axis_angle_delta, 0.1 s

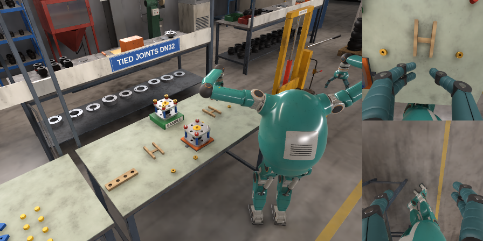R 366 -412 221, 0 0 -100, -66 -75 1, 121, tips 0 -70 145, 12 68 146, -12 68 147. L 327 457 170, 2 0 -100, 73 -68 1, 27, tips 0 22 146, 12 -21 146, -12 -21 147. Base. Camera -1335 555 1111, 82 10 -57, 9 -100 -5

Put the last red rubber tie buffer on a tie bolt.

right position: 0.0 0.0 0.0; gripper: 12.0; thumb: 0.0 0.0 0.0; index: 0.0 -0.1 0.0; middle: 0.0 0.0 0.0
left position: 3.6 0.2 -1.6; rotation: 0.00 0.01 1.00 2.6; gripper: 4.0; thumb: 0.0 0.7 0.0; index: 0.0 -0.7 0.0; middle: 0.0 -0.7 0.0
